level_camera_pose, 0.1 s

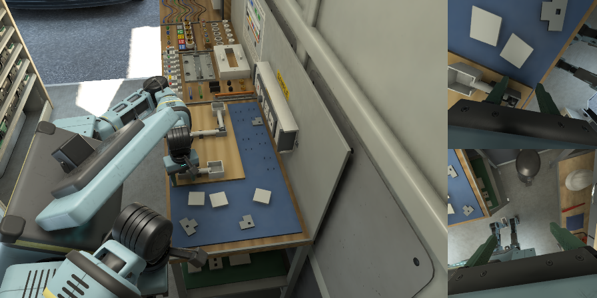R -123 670 267, 0 100 0, 13 0 -99, 110. L -137 928 741, 0 100 0, -93 0 -38, 57. Base. Camera 1009, 0 72 69, 100 -1 0
R469668317500600500513500401110 L466732435500600500407500462057 B500500500

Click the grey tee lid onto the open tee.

R469667317500600500514500401110 L468732423500600500410500456057
